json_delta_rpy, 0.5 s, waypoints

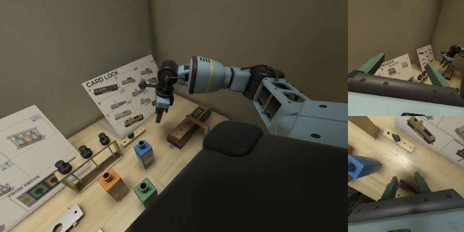R 515 -327 137, 17 19 -97, 76 -65 0, 46. L 474 283 421, 76 -65 -7, -65 -75 -14, 110. Base. Head -46 44. Camera 161 -60 557, 50 -52 -69, -72 -69 0

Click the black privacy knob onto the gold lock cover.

{"right": {"position": {"x": 64.7, "y": 88.0, "z": -27.0}, "rotation": {"roll": 3.4, "pitch": -1.8, "yaw": 35.0}}, "left": {"position": {"x": -0.6, "y": 0.1, "z": 1.2}, "rotation": {"roll": -0.1, "pitch": 0.1, "yaw": -0.1}}, "base": {"forward": -0.1, "left": 0.1, "turn_left": 0.0}}
